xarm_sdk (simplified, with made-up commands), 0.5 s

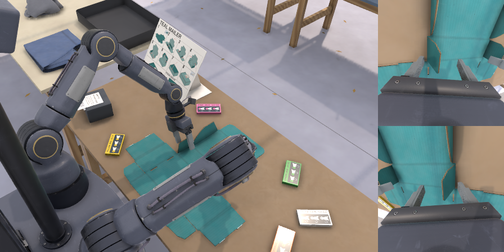R 534 -96 64, -1 35 -94, 0 -94 -35, 78. L 532 101 64, 0 -35 -94, 1 -94 35, 78. Base. Camera -48 -623 1098, 45 54 -71, 77 -64 0
right.set_servo_cartesian([533.5, -96.3, 63.6, -159.5, 0.3, 0.3])
right.set_gripper_position(601)
left.set_servo_cartesian([532.3, 100.6, 64.1, 159.6, 0.1, 0.5])
left.set_gripper_position(603)
base.move(0.0, 0.0, 0.0)

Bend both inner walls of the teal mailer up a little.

right.set_servo_cartesian([455.0, -199.3, 46.0, -175.0, 0.2, 0.2])
left.set_servo_cartesian([452.5, 202.5, 47.3, 175.0, 0.3, 0.4])
base.move(0.0, -0.1, 0.0)
